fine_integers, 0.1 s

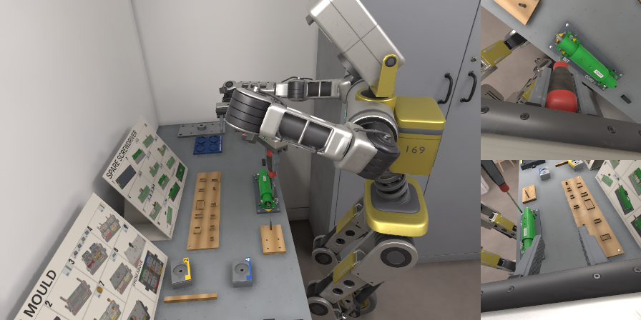R 544 -189 192, -21 86 -47, 97 24 0, 50. L 324 24 181, 0 0 -100, 70 -71 0, 29. Base. Camera 128 903 758, 28 -81 -52, -96 -29 -7
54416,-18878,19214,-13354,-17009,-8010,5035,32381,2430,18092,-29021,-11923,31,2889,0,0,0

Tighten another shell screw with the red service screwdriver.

54432,-18867,19169,-13358,-17005,-8006,5035,32343,2439,18143,-24931,-19082,31,2215,0,1,1
